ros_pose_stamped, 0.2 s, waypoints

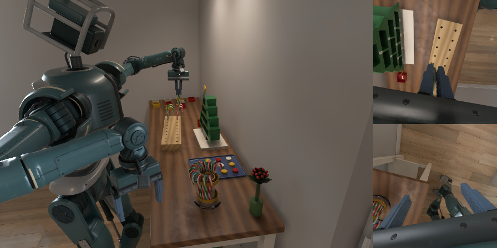R 301 -344 240, 0 0 -100, -77 -64 0, 96. L 333 450 308, -2 0 -100, -100 -7 2, 8. Base. Camera 458 -819 679, -6 91 -40, 100 6 -3
right_pose: {position: {x: 0.3013, y: -0.3442, z: 0.2403}, orientation: {x: -0.906, y: 0.423, z: -0.002, w: 0.001}}
right_gripper: {position: 0.0961}
left_pose: {position: {x: 0.3328, y: 0.4497, z: 0.3078}, orientation: {x: 0.732, y: -0.682, z: -0.010, w: 0.007}}
left_gripper: {position: 0.0079}
base: {forward: 0.0000, left: 0.0000, turn_left: 0.000}

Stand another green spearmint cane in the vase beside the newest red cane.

right_pose: {position: {x: 0.3015, y: -0.3445, z: 0.2399}, orientation: {x: -0.906, y: 0.423, z: -0.002, w: 0.001}}
left_pose: {position: {x: 0.3551, y: 0.4041, z: 0.3068}, orientation: {x: 0.549, y: -0.836, z: -0.007, w: 0.009}}
left_gripper: {position: 0.0055}
